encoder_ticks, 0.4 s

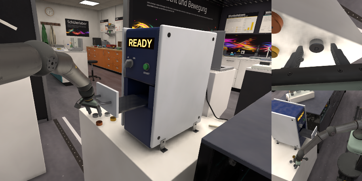R joints -39 81 14 43 -28 37 27, 618 536 24, 33 20 -92, -52 86 0, 64. Torso joints 492. Camera 270 -270 447, 60 74 -30, 78 -62 4
1601,2968,2204,2534,1730,2465,2361,64,492

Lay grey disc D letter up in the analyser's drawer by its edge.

1600,2979,2203,2523,1730,2464,2359,64,492
